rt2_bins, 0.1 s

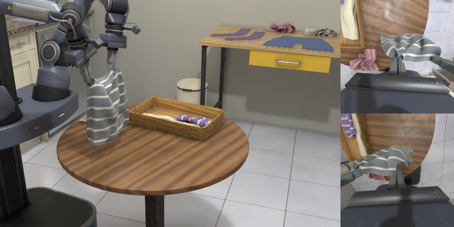R 419 -58 291, 0 24 -97, 0 -97 -24, 2. L 420 80 291, 0 -25 -97, -1 -97 25, 2. Camera 1275 -1134 731, -42 82 -39, 89 45 0

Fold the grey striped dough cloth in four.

0 125 127 127 128 128 128 255 125 128 126 129 128 129 255
